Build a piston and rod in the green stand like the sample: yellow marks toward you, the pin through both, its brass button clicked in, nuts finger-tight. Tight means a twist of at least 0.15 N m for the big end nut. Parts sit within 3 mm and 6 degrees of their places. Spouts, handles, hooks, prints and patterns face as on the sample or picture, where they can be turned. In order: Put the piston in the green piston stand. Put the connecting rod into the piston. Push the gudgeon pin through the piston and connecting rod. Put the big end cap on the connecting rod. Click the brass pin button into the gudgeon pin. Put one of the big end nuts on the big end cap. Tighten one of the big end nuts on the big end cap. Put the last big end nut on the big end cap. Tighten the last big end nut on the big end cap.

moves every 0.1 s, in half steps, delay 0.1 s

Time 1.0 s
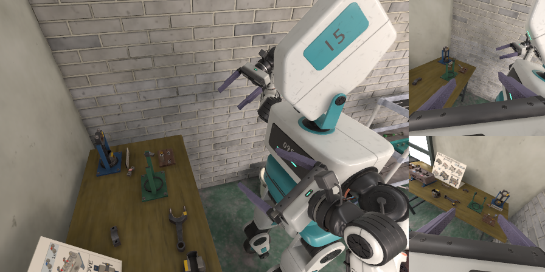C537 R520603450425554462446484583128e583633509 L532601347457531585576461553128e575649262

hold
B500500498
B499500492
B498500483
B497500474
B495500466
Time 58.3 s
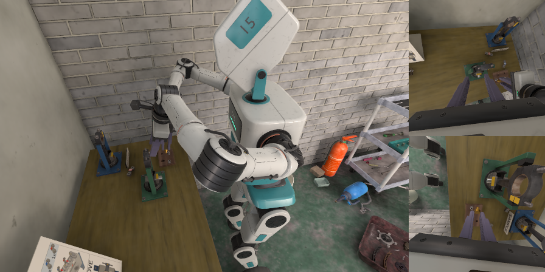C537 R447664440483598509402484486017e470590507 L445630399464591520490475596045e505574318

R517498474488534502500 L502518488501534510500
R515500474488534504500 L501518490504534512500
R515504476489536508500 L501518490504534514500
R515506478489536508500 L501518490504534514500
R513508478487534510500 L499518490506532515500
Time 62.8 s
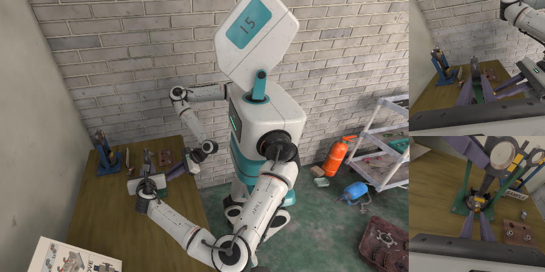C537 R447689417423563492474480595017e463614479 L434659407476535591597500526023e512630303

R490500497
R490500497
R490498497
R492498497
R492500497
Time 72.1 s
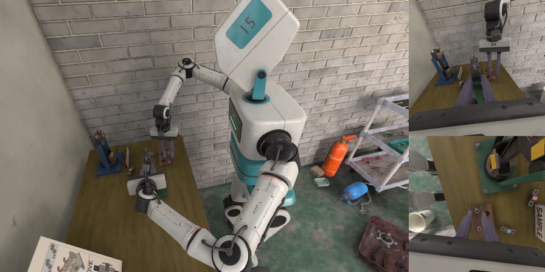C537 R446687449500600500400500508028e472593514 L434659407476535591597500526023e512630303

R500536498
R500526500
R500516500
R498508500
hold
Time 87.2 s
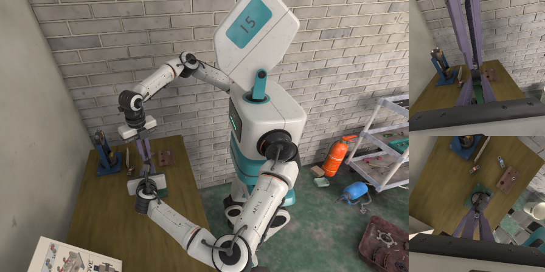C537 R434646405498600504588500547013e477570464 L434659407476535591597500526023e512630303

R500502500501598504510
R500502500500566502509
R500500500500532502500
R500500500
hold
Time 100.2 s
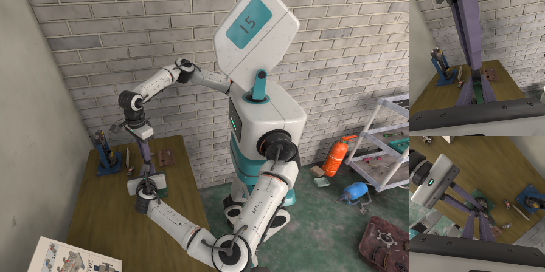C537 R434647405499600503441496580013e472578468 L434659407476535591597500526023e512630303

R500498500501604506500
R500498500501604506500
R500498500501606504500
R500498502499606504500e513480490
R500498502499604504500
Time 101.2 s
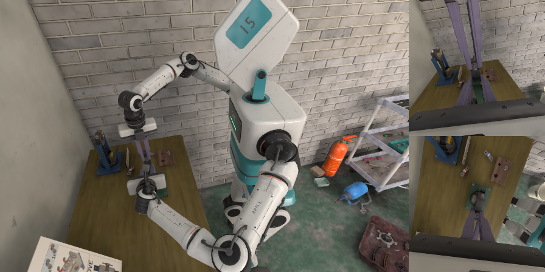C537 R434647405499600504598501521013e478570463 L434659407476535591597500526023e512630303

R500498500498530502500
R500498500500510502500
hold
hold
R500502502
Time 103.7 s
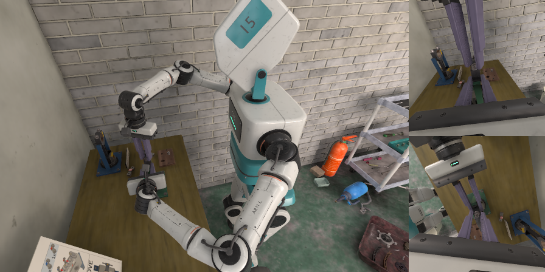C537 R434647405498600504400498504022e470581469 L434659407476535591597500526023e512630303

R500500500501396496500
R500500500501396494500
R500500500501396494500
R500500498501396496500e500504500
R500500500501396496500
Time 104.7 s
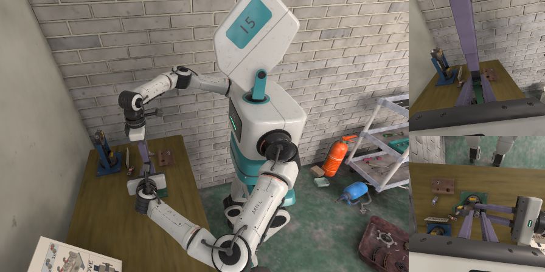C537 R434647405499600504535504407022e468587469 L434659407476535591597500526023e512630303

R500500500500468498500
hold
R500500500500498500500
hold
hold
hold
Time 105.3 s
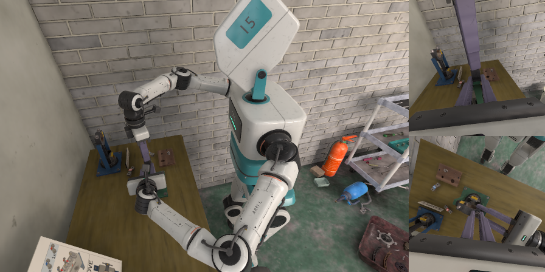C537 R434647405499600504549504413013e468588469 L434659407476535591597500526023e512630303

hold
R500500500500544502500
R500500500501588504500
R500500500499604504500
R500500500499600504500e506482501
R500500500499576504500
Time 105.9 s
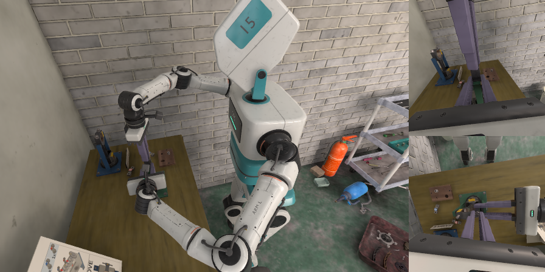C537 R434647405499600504480504402013e469585469 L434659407476535591597500526023e512630303

R500500500500550502500
R500500500500486498500 L500500500
hold
hold
hold
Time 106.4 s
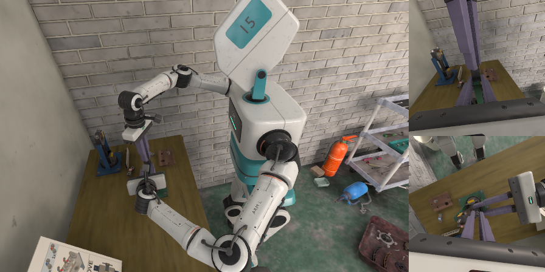C537 R434647405499600503474503403013e469585469 L434659407476535591597500526023e512630303

hold
R500500500500518500500
R500500500500536502500
R500500500500540502500
R500500500500534502500
R500500500500520500500
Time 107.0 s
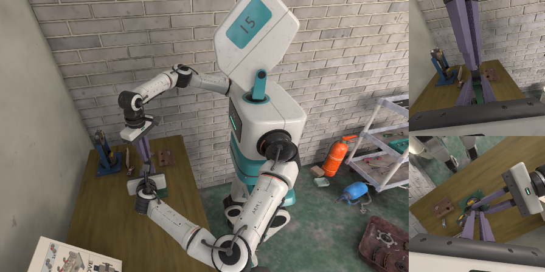C537 R434647405499600504452503412013e469585469 L434659407476535591597500526023e512630303

hold
hold
R500500500500546502500
R500500500501592504500
R500500500499606504500
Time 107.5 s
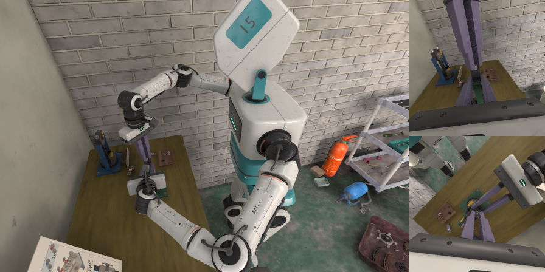C537 R434647405499600504428502430013e469584469 L434659407476535591597500526023e512630303

R500500500499608506500e506482501
R500500502499608506500
R500500500499604504500
R500500500500464498500
hold
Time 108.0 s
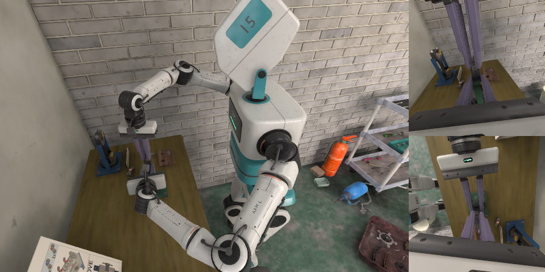C537 R434647405499600503401499510014e470581469 L434659407477535591597500525023e512630303

hold
hold
hold
R500500500500518500500
R500500500500536502500
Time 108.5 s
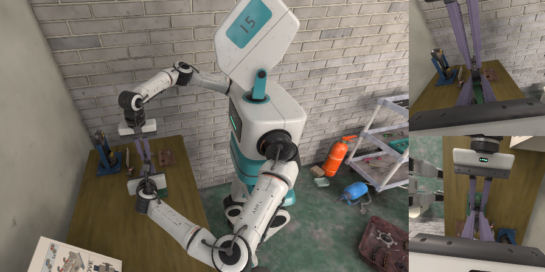C537 R434647405499600503402500480013e470582469 L434659407476535591597500526023e512630303

R500500500500540502500
R500500500500536502500
R500500500500522500500
hold
hold
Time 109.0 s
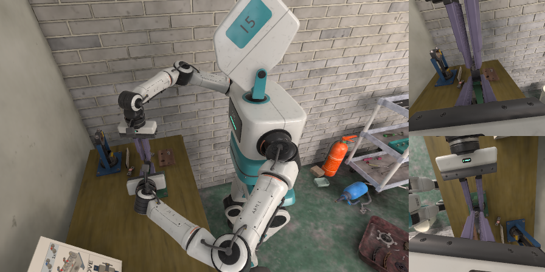C537 R434647405499600504400499506013e470582468 L434659407477535591597500525023e511630303

R500500500500502502510 L500500500500498500500
R500500500500502502509
hold
hold
R500500500500502500500
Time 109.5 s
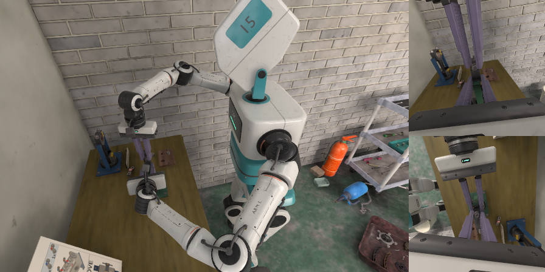C537 R434647405499600504400499507022e470581469 L434659407476535591597500526023e512630303

hold
R500492500
R500480500
R500462512496500501506
R496448533488500504500
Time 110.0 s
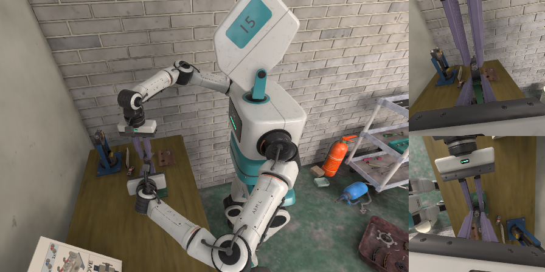C537 R434644405499600503400499508022e471579470 L434659407476535591597500526023e512630303

R494452561481498507500 L500500500
R495468585475496509500e509480644 L500500498
R497500597477496509500e516500649
R503532594485496506500e518524633
R505560586492494501500e516536607
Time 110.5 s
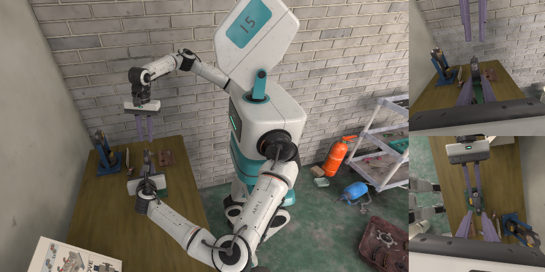C537 R433637426491598485400492506028e474578505 L434659407476535591597500526023e512630303

R508578578498492500500
R512586571502492498500
R516588571508492497500
R517586570512490496500
R519586570513490494500
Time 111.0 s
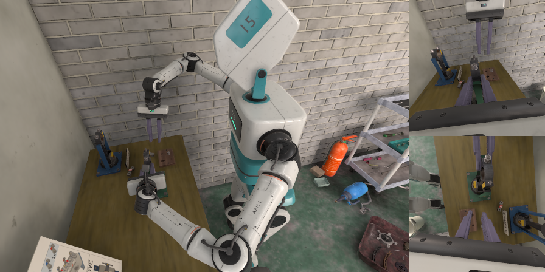C537 R436659446493599485400493498028e477589523 L434659406476535591597500526023e512630303

R521586570515490494500e509526525
R521582568517490494500
R520568558515490494500
R514550543511492494500
R508532527508496497500
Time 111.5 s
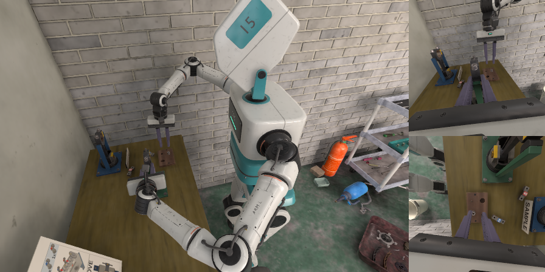C537 R441680464499600498401499488028e479596528 L434659406476535591597500526023e512630303

R504518516
R503508506
hold
hold
hold
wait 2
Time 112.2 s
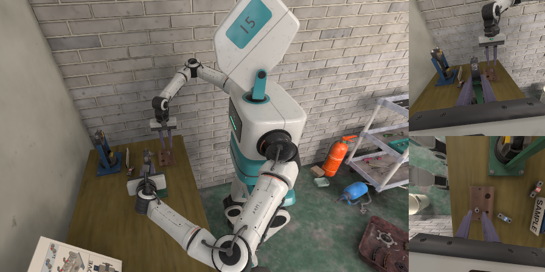C537 R442684467500600500401500487028e479597529 L434659406476535591597500526023e512630303

R500508500
R500518500
R500532500500502500500
R500540500500504500500
R500538500500504500500
R500528498
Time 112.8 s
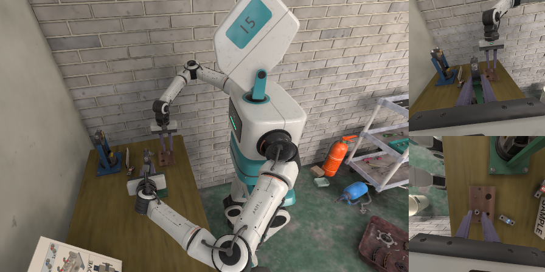C537 R442691467500600500401500489028e478600528 L434659406476535591597500526023e512630303

R500516498500502500500
R500506500
R500502500
R500502500500500500472
hold
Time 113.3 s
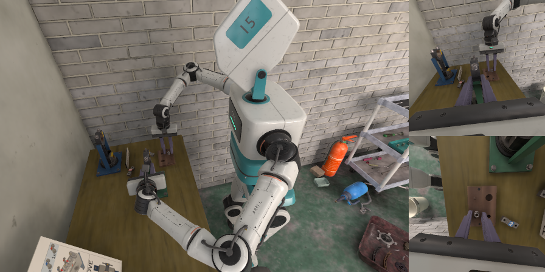C537 R442694467500600500400500490028e477601527 L434659406476535591597500526023e512630303

hold
hold
hold
hold
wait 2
R500486500
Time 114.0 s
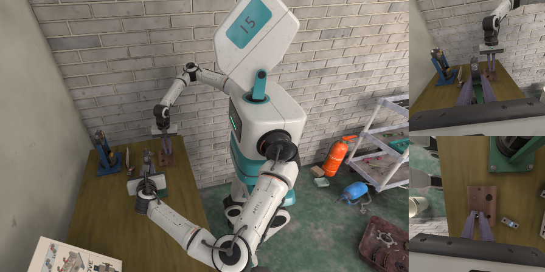C537 R442694467500600500400500490013e477601527 L434659406476535591597500526023e512630303

R500468500e504480501
R497442492500494502500e506468501
R494422485501488504500e506464497
R488414471499478506500e503462492
R483416460497470510500
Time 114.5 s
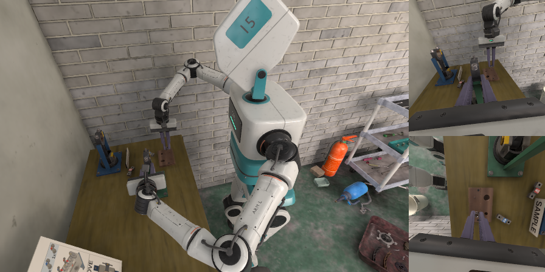C537 R441680464498600500401498484013e479593527 L434659406476535591597500526023e512630303

R480418454498466512500
R481420452498464512500
R480422454496464513500
R482424454496464513500
R482428458498466512500
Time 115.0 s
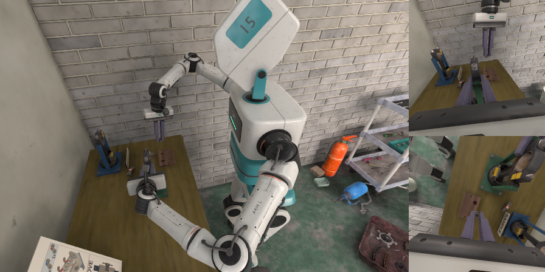C537 R436658452487599494413486453013e478586522 L434659406476535591597500526023e512630303

R485432462499466510500
R486436468501464508500e499472476
R486440472503462506500
R489444475505464505500
R491452477506464503500
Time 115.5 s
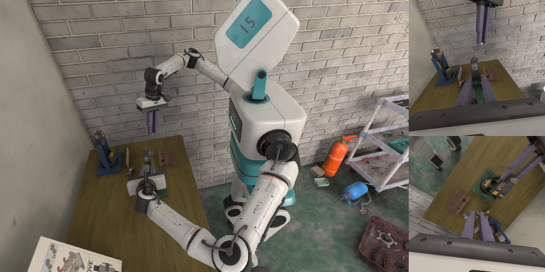C537 R432640442482598490436480426013e477579516 L434659406476535591597500526023e512630303

R491460475506464501500
R492470471508464499500
R495482462510464497500
R496496458509464495500
R498508454509466491500
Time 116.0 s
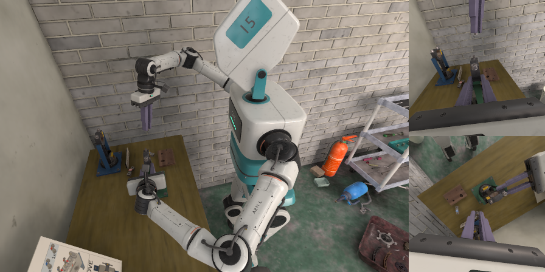C537 R430631434486599492465487407013e473577503 L434659406476535591597500526023e512630303

R499518450511466488500
R499528446512468486500
R499534450511470488500
R499538466507480493500
R500536484504490497500
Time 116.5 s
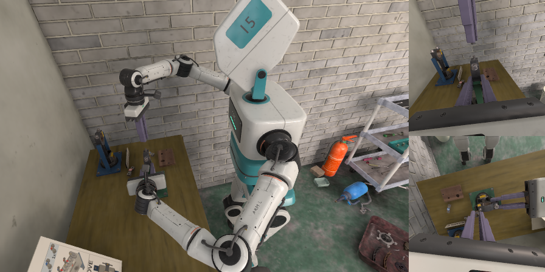C537 R430638420499600499493499400013e468582484 L434659406476534591597500526023e512630303

R499524494
R500512498
R500504500
hold
hold
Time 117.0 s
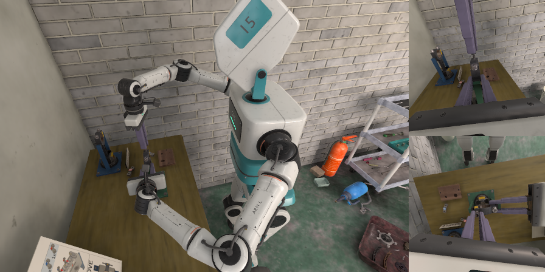C537 R430642419500600500496500400013e468584483 L434659406476535591597500526023e512630303

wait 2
R500502500
R500506500498498498500
R500508502
R500508502
R500510500
R500510498
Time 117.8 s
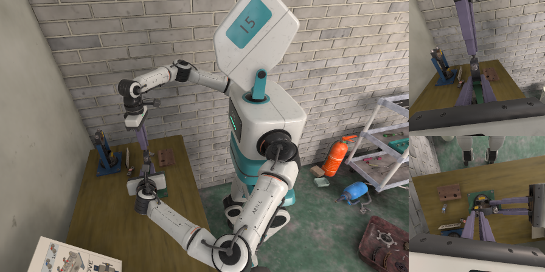C537 R430644419501600499497499400013e467585484 L434659406476535591597500526023e512630303

R500508500
R500506500
R500504500
hold
hold
